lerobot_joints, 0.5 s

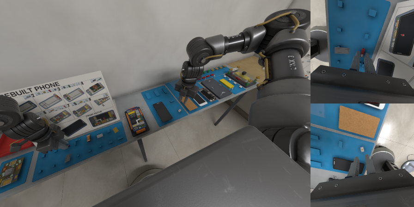R joints 115 51 -120 126 -73 7 42, 427 -341 105, 0 0 -100, -87 -49 0, 19. L joints 104 44 -123 115 -65 0 70, 463 318 29, 0 0 -100, 100 2 0, 14. Torso joints 634. Base. Camera 121 -31 563, 59 -26 -77, -40 -92 0
{"right_j1.pos": 115.2, "right_j2.pos": 50.8, "right_j3.pos": -119.9, "right_j4.pos": 125.7, "right_j5.pos": -73.1, "right_j6.pos": 7.1, "right_j7.pos": 42.5, "right_grip.pos": 17, "left_j1.pos": 104.2, "left_j2.pos": 43.7, "left_j3.pos": -122.6, "left_j4.pos": 115.2, "left_j5.pos": -65.1, "left_j6.pos": -0.2, "left_j7.pos": 69.8, "left_grip.pos": 13, "t1.pos": 633.9, "forward.pos": 0.0, "left.pos": 0.0, "turn_left.pos": 0.0}

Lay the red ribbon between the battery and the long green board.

{"right_j1.pos": 115.2, "right_j2.pos": 50.8, "right_j3.pos": -119.9, "right_j4.pos": 125.7, "right_j5.pos": -73.1, "right_j6.pos": 7.1, "right_j7.pos": 42.4, "right_grip.pos": 17, "left_j1.pos": 103.2, "left_j2.pos": 43.6, "left_j3.pos": -122.8, "left_j4.pos": 114.7, "left_j5.pos": -64.6, "left_j6.pos": -1.0, "left_j7.pos": 69.5, "left_grip.pos": 13, "t1.pos": 633.9, "forward.pos": 0.0, "left.pos": 0.0, "turn_left.pos": 0.0}
